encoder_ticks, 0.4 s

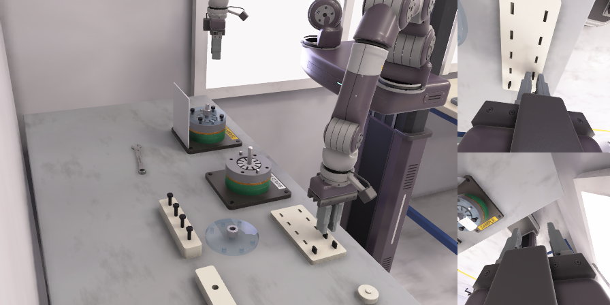R joints 33 16 19 111 0 33 -14, 348 -378 1054, 0 0 -100, -33 -94 0, 56. L joints 32 40 34 83 0 22 -122, 399 405 894, 0 0 -100, -100 1 0, 14. Torso joints 801. Base. Camera 979 1084 1527, -38 -79 -47, -91 41 6
2429,2235,2269,3311,2047,2424,1890,56,2417,2504,2438,2993,2043,2303,655,14,801,0,0,2048

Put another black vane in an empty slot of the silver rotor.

2429,2235,2269,3310,2047,2424,1889,56,2417,2519,2444,2985,2049,2284,649,14,801,0,0,2048
